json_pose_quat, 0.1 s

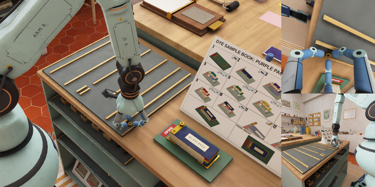R 343 -119 18, 0 0 -100, 99 -13 0, 23, tips 0 -20 133, 17 9 133, -17 10 132. Base. Camera -174 -639 880, 53 48 -70, 70 -72 3
{"arm": {"position": [0.343, -0.119, 0.018], "rotation": [0.002, 0.751, 0.661, 0.002], "gripper": 0.023, "thumb": [0.000, -0.020, 0.133], "index": [0.017, 0.009, 0.133], "middle": [-0.017, 0.010, 0.132]}, "base": [0.000, 0.000, 0.000]}

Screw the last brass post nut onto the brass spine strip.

{"arm": {"position": [0.343, -0.119, 0.014], "middle": [-0.017, 0.011, 0.132]}}
